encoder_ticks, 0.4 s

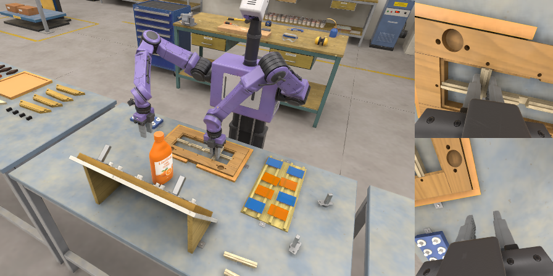R joints 154 61 15 116 -49 -79 -34, 438 -349 107, 0 0 -100, 100 -1 0, 35. L joints 134 -13 45 111 -34 -47 94, 337 -23 23, 0 10 -99, -1 -99 -10, 15. Torso joints 801. Base. Camera 1219 345 865, -72 -34 -61, -45 89 4
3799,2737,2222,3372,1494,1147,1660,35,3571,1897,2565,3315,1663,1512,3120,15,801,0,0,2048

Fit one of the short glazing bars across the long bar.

3800,2739,2221,3371,1494,1147,1659,35,3583,1909,2543,3365,1583,1643,3117,0,801,0,0,2048
